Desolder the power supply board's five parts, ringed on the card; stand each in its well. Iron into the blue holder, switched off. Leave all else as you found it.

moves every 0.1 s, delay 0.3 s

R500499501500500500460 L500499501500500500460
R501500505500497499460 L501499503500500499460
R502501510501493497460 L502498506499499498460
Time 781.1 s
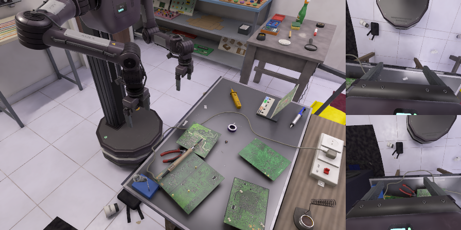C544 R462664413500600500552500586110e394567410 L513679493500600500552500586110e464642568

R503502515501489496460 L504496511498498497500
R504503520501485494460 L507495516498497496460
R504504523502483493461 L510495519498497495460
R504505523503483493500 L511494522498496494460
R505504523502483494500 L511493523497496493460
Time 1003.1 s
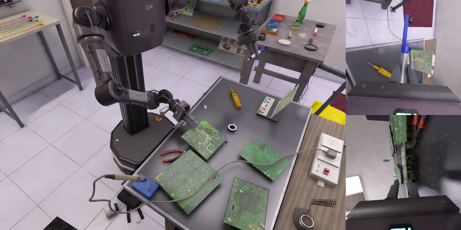C544 R527693427571532437476595521024e433636420 L611651521544585470559448439018e540548589

hold
hold
hold
hold
hold
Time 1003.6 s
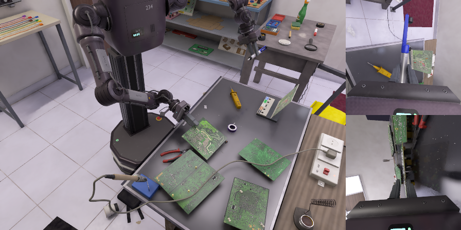C544 R527693427571532437476595521009e433636420 L611651521544585470559448439018e540548589

hold
R499490502500500499500e497502500
R499481506499499498500e493504501
R500480520497494495500e492508506
R502483535495489492500e491514513
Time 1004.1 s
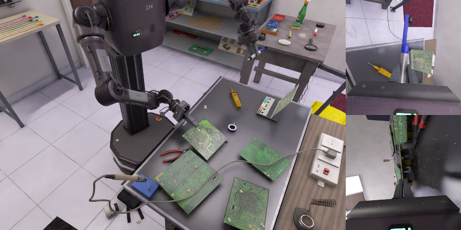C544 R527693427571532437476595521002e433636420 L611651521544585470559448439018e540548589

R503484542495487491500e487518517
R503485545495486491500e484519519
R502486546495486490500e483518520
R501486546495486490500e483517520
R501486546495486490500e484515520
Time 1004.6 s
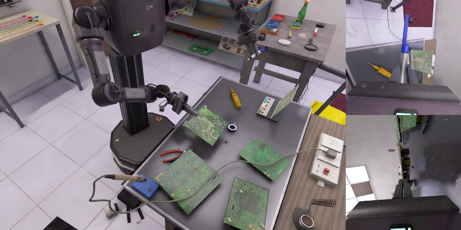C544 R528684441582523447482597514002e428641425 L611651521544585470559448439018e540548589

R501486543495487490500e490511517
R500489533496490493500
R500493521498494495500
R500496510506497495500
R499497503514499494500
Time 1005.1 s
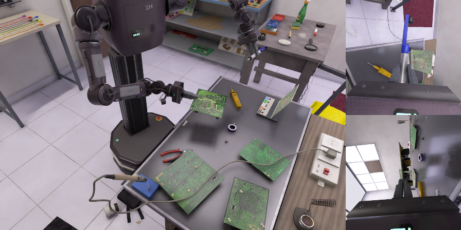C544 R530677466595503470497600502002e419650434 L611651521544585470559448439018e540548589

R498498500520500493500
R498499500523500492500
R499498500526499491500
R499498500530499491500e495502504
R499498500533500490500
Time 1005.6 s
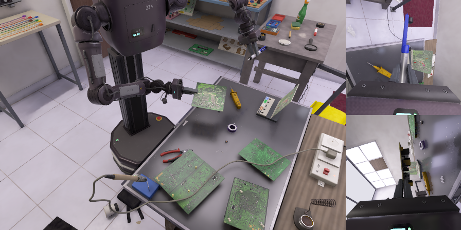C544 R530675471597499475507597525002e417651437 L611651521544585470559448439018e541548589

R498499500536500489500
R498499500538499489500
R498498500540499489500e492503505
R499498500541499488500
R499498500542499487500
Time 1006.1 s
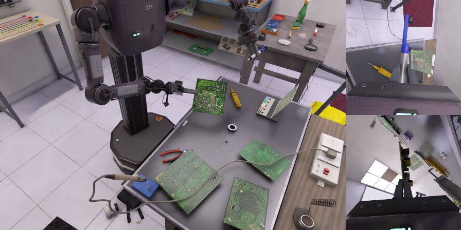C544 R530676472597498475520566572002e413653440 L611651521544585470559448439018e541548589

R499498501543499487500
R499498501543499488500e492503509
R498498500542499488500
R498499499541499488500
R499499500540499489500
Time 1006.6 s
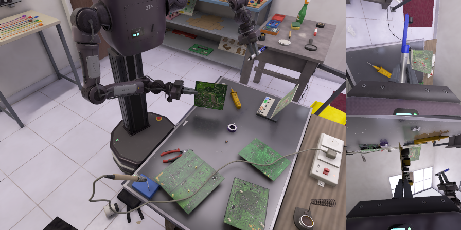C544 R530675472597498476524489596002e407655445 L611651521544585470559448439018e540548589

R499498501538499489500e494502510
R498498501535500489500
R499498500532500490500
R499498500528499492500
R499498500525499492500
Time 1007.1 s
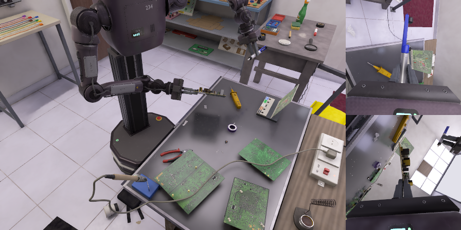C544 R530675472597498476513420559002e402656450 L611651521544585470559448439018e540548589

R498499500521500493500e498500504
R498498500517500494500
R499498500510499496500
hold
hold
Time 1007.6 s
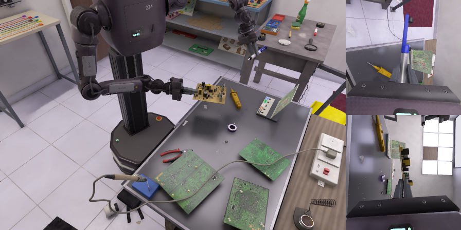C544 R530676472597498475501400510002e399657455 L611651521544585470559448439018e541548589

hold
B503500500
B510500500
B521500501
B533499501
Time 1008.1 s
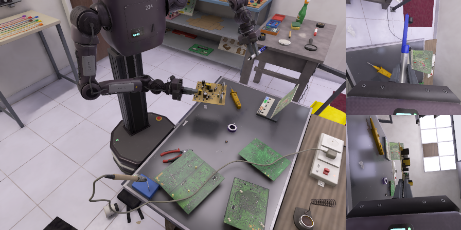C544 R530676472597498476498400501002e398656455 L611651521544585470559448439018e541548589

B542499501
B548499501
B553500501
B554500501
B553499501
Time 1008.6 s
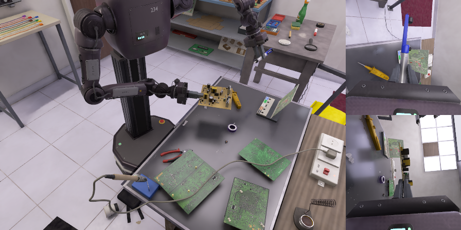C544 R538675461597498476498400501002e407656444 L619651511544585470559447439018e549548578

B549499501
B544499501
B537500500
B527500500
B515500500
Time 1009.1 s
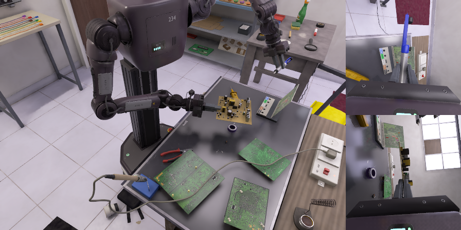C544 R556676438597498477498400501002e425656420 L637651488544585470560448439018e566548555

hold
hold
hold
hold
hold
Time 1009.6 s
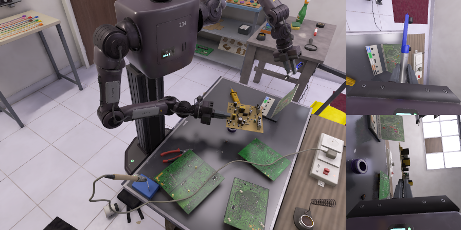C544 R564676428597498477498400501002e432656410 L645651478544585470560448439018e573547546

hold
hold
hold
hold
hold
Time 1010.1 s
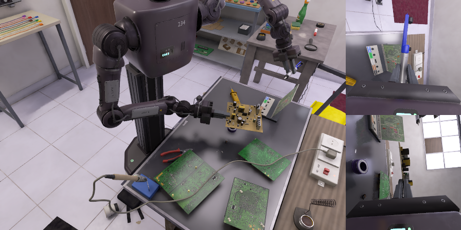C544 R564676428597498477498400501002e432656410 L645651478544585470560448439018e574548546

R499499500 L505503491503500502500
L511508482505499505500
L514510478506499506500
L514509477507499506500
L513508477507499506500
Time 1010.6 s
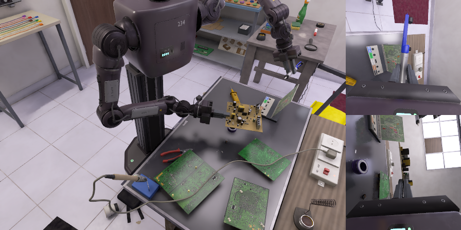C544 R563676428597498477498400501002e432656410 L646651477543586472560449438018e576549545

L512507480505498505500
L509506488504498504500
L507505492504498504500e512576480
L505506490504499504500e511553472
L505504484504501503500e513524469
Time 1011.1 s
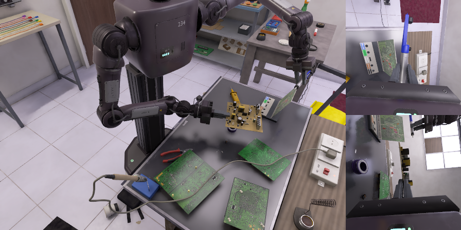C544 R563676428597498477498400501002e432656410 L654657464533593482567464435018e593575537

L506504484504501503500e513504472
L507503485504500503500e514495470
L508505486504499504500e513493469
L509506486504499504500e512490468
L509506486504499504500e511489465
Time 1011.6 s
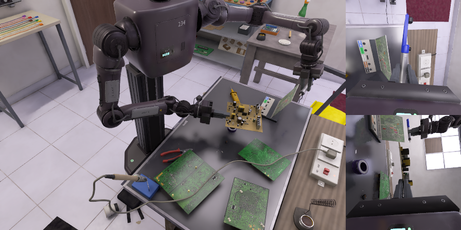C544 R563676428597498477498400501002e432656410 L658661458525596490570475433018e600597524

L509507486505499504500e509491461
L507517488506499506500e507498453
L505528490507500508500e503502445
L502532496507500508500e498505446
L499531502505499506500e496509454
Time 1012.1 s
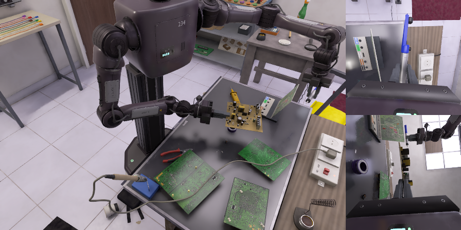C544 R563676428597498477498400501002e432656410 L664666450516599499573487433018e606592506

L496532506504499506500e490512452
L496527507503500504500e488514453
L497520504502500501500e487514462
L497518504e488514471
L498515503501500500500e491511482
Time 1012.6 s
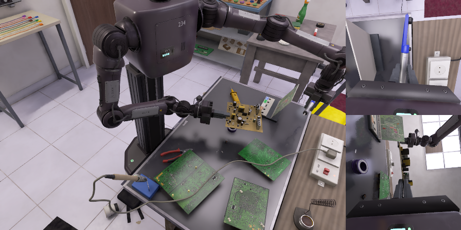C544 R563676428597498477498400501002e432657410 L665684448500600510574506433018e605596479

L497516504501500501500e493511490
L495521506
L495526506
L496525505500500500500e496514501
L497518504e496512501
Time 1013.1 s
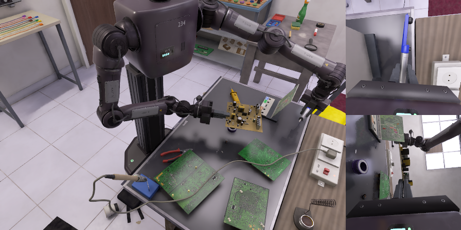C544 R563676428597498477498400501002e432656410 L666695449498599512574510433018e599602466

L497511503e497509500
L497507502e498505501
L497504502500500500514e499503501
L497501501e499502500
Le500501499
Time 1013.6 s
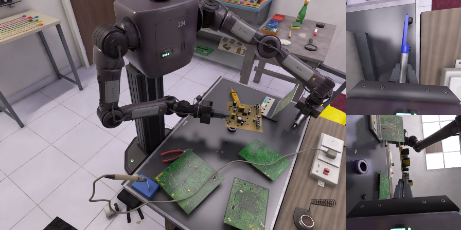C544 R563676428597498477498400501002e432657410 L665707451497599512573510433018e597609466

hold
hold
hold
hold
hold
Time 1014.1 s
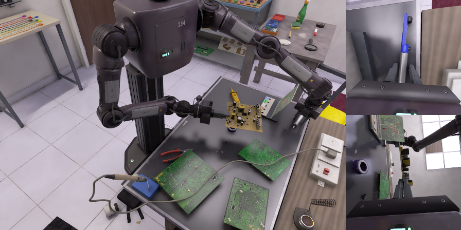C544 R563676428597498477498400501002e432657410 L665708451497599512573511433032e597609466

hold
hold
L497498502
hold
hold
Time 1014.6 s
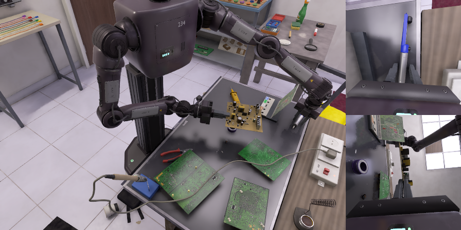C544 R563676428597498477498400501002e432657410 L665708451497599512573511433032e597609466

hold
L497496501
R499499500e502496501 L497494502e499497499
Re502492502 L498491501e498494499
Re503490503 L497488501e499491499
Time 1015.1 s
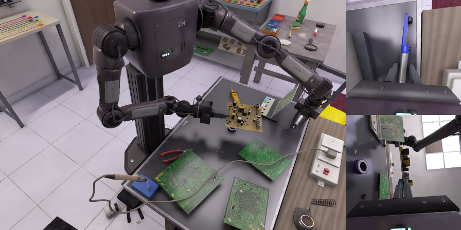C544 R563676428597498477498400501002e432657410 L665708452497599512573511433032e597609466

Re503489503 L497486501e499489499
Re504486504 L498483501e499487499
Re505484505 L497481501e499485499
Re506483506 L497480501e499483499
Re506482506 L497479501e499482499
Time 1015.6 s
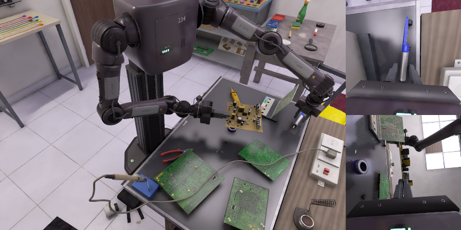C544 R563676428597498477498400501002e433652412 L665704452497599513573511433032e597604466

Re506482507 L497478501e499481499
Re507482507 L497477501e499481499
Re508482507 L497477501e499481499
Re508482508 L497478501e499481499
Re508482508 L497479501e500482499
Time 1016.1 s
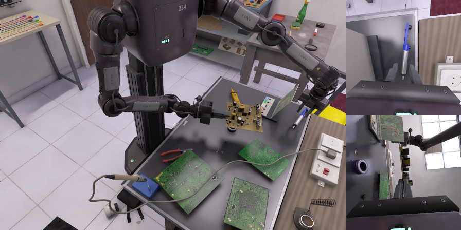C544 R564676428597498477498400501002e435643415 L665693452497599512573511433032e597594466

Re509482508 L497480501e499483499
Re510482509 L497482501e498485499
Re509485508 L497484501e498488499
Re507489506 L497487501e499491499
R499497500e505492504 L496489501e499493499
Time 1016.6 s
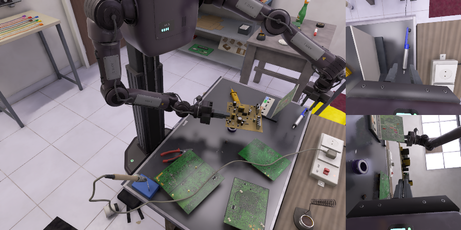C544 R563676428597498477498400501002e439633419 L665682452497599512573511433032e598583466

Re504494503 L497491501e499495499
hold
hold
L496496501
L496486501
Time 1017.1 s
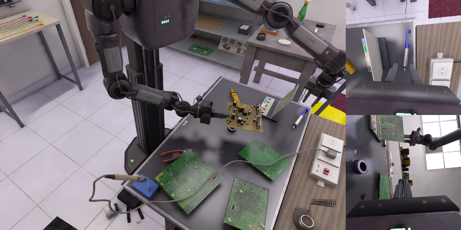C544 R564676428597498477498400501002e442627422 L665677452497599512573511433032e597577466

L495477502
L487477500500499500500
L479479497500499500500
L476479495499499499500
L469480493498498499500
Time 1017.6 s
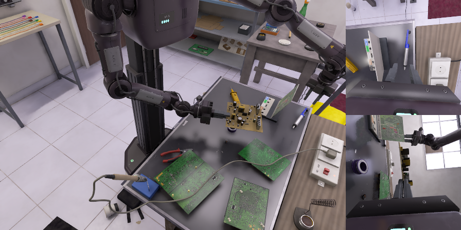C544 R564676428597498477498400501002e442627422 L664672452497599512573510433032e600572469

L460482490498497500486
L454485487498497500500
L451490487498497500500
L450495487497497499500
L449499487497497499500
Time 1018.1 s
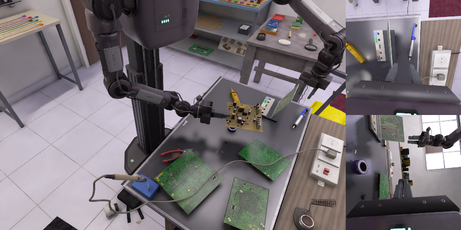C544 R564676428597498477498400501002e442627422 L650661448499600510576507436032e607558490

L449501487498498500500
L450502487498498500500
L450502488498497500500
L449502488498497500500
L450502487498497500500
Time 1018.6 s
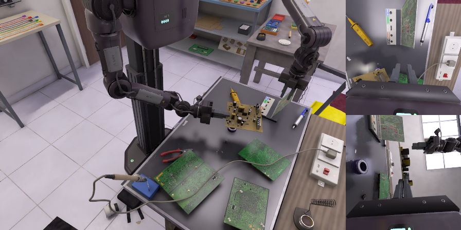C544 R563676428597498477498400501002e442627422 L623659440500600505580503440018e607557501

L451502487498497499500
L456501489498498499500
L464501491498498500500e500502487
L475504495
L487507497
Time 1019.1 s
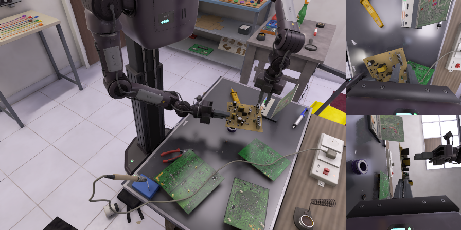C544 R564676428597498477498400501002e442627422 L596661433501600501583500444018e607561497

L493509499500500500500
L497508500
L499506501
hold
hold
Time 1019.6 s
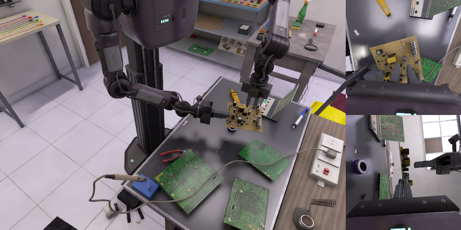C544 R564676428597498477498400501002e443627423 L585664430502600500584498446018e606563492

hold
hold
hold
L500499499
hold
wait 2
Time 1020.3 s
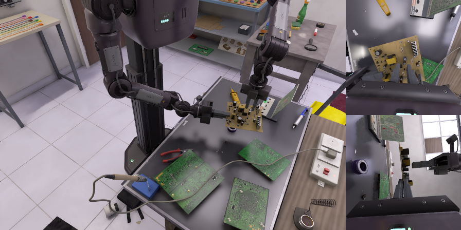C544 R564676428597498477498400501002e443627423 L585666430502600500584498446018e606563492

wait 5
L500505500500499500500
L502510501
L501510501
L500508500500500501500
L498506500
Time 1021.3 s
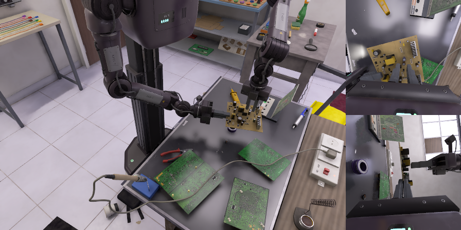C544 R564676428597498477498400501002e443627423 L585668430501600500585499447018e606564492

L498504500
L499502500
hold
hold
L499499501499500499495
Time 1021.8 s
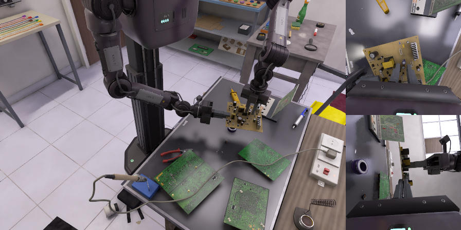C544 R564676428597498477498400501002e443627423 L586672430500600500585500447018e606566491

hold
L498499500500500500500
hold
L499499500500500500496
hold
L499499500500500500497
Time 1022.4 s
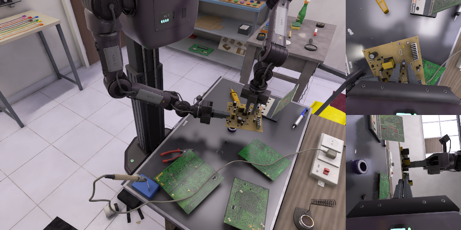C544 R564676428597498477498400501002e443627423 L586672430501600499585499447013e606566491

hold
hold
hold
L499497501
L499495501
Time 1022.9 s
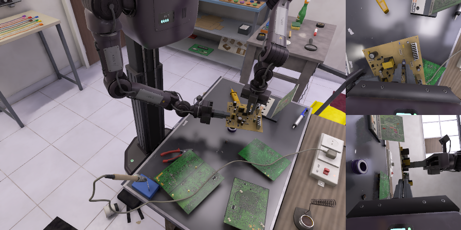C544 R564676428597498477498400501002e443627423 L586672430501600499585499447009e606566491

L499494500
L498494500
hold
hold
hold
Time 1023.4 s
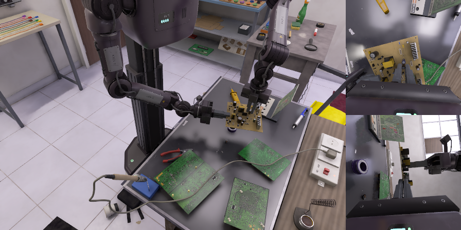C544 R564676428597498477498400501002e443627423 L586671430501600499585499447009e606566492

L499488501
L501478503
L511481513
L522491525
L530500533500501500500
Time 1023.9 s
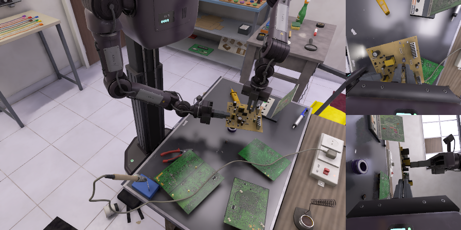C544 R564676428597498477498400501002e443627423 L586666430501600499585499447009e606564493

L532505535e496493533
L532510534e495495528
L530514532500501500500e495497523
L528519531
L527524529
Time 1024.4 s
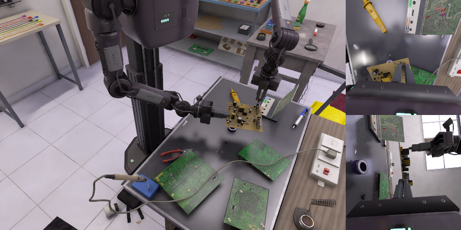C544 R564676428597498477498400501002e443626423 L601665445501600499584499446009e605560509

L525529528
L524531526500501500500
L522530524
L518526520
L512521514
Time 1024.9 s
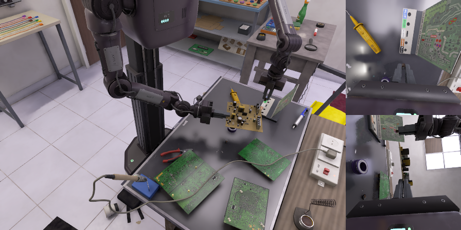C544 R564676428597498477498400501002e443627422 L616679462500600499584500445009e603561518

L506516508500500499500
L502514504
L500514501
L499512500
L498509500
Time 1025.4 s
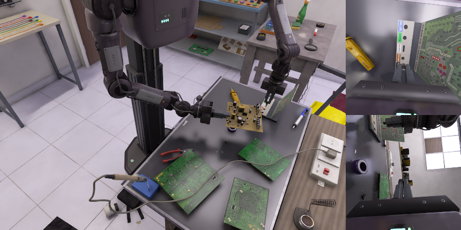C544 R564676428597498477498400501002e443627422 L624692470500600500583500444009e603565516

L499504500
hold
hold
hold
hold
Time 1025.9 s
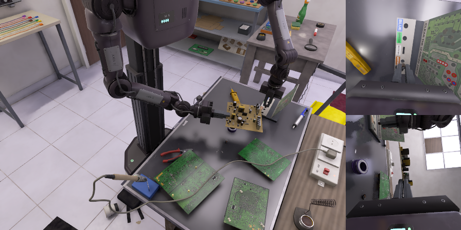C544 R564676428597498477498400501002e443627422 L624697470500600500583500444009e603569512

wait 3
L499504503
L499508504500501500500
L499508503
L499505501500500500500
L498504501
L499504500e501502493
L499504500
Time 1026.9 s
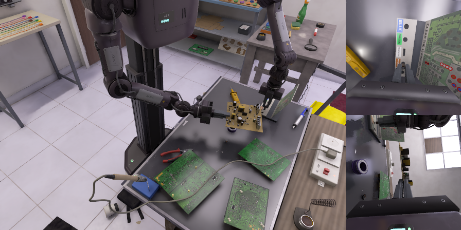C544 R564676428597498477498400501002e443627422 L625700471500600500583500444009e603570511

L500503500
L499502501
hold
hold
L498499500500500500509
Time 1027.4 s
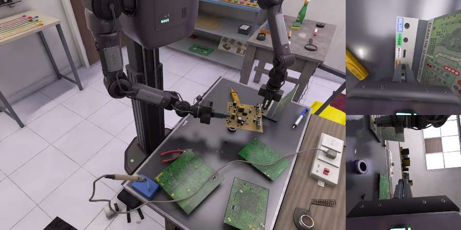C544 R564676428597498477498400501002e443627422 L625703472500600500583500444009e603571509

hold
hold
L499499500
L499493500
L499482500
L496470497
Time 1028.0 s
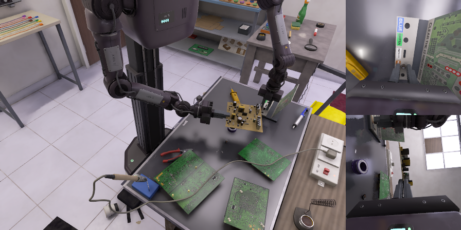C544 R564676428597498477498400501002e443627422 L624703471500600500583500444018e603572509

L490461491
L485457486
L482457482500499500500
L479459480
L478460479
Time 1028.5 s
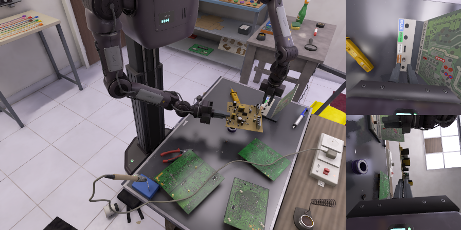C544 R564676428597498477498400501002e443627422 L623692470500600500583500444018e603565515

L477464478
L475470476500499499500e504493490
L472478473
L470485470
L467491468
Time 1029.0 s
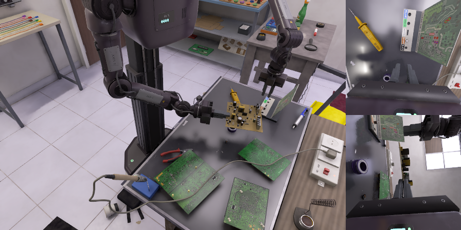C544 R564676428597498477498400501002e443627422 L612669458500600499583499445018e602559520

L466495467
L469498470500499500500
L475499476
L482501484
L490505492
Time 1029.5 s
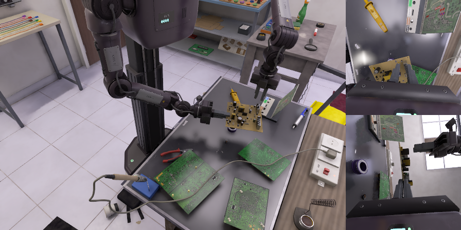C544 R564676428597498477498400501002e443627422 L596662441501600499584499445018e606560506

L495508497
L498509499
L499506500
L499502500
hold
